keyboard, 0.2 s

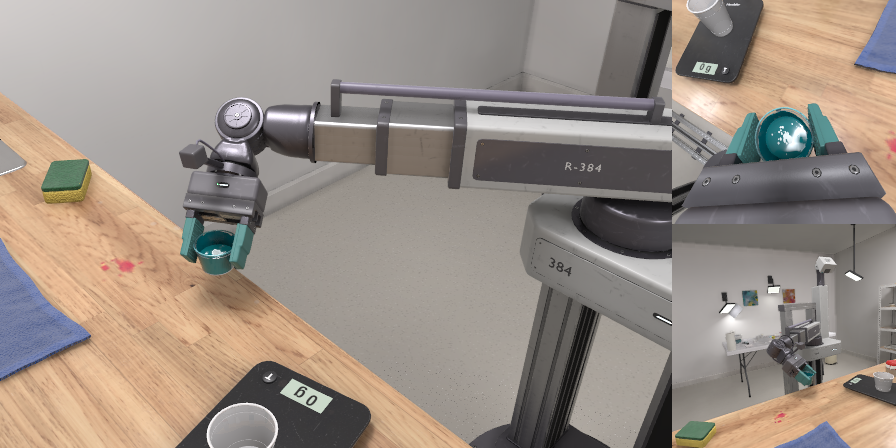R -159 544 712, -17 60 -78, -98 0 21, 56. Camera 621, 0 57 82, 100 0 0

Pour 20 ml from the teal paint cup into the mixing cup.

> r18 i1 x1
